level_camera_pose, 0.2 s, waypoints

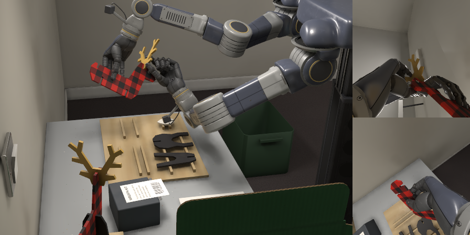R -194 576 1383, -4 71 -70, -67 50 55, 0, tips 15 38 124, 22 55 125, 4 52 126, -13 51 122, -27 49 109. L -82 562 1481, -69 -68 -25, 5 30 -95, 14, tips 15 -27 125, 15 -68 125, 6 -45 63, -10 -43 56, -22 -41 51. Base. Camera 1662, 1 46 89, 100 -1 0
R451644596496571430433550555000t500500500i500500500m500500500r500500500l500500500 L479641620431432475505530405014t500500500i500500500m500500500r500500500l500500500 B500500500

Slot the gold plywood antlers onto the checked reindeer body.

R451644596496572430433550555000t500527488i498486494m501490494r500497499l501499499 L479640620431432475505530405000t501488497i502512497
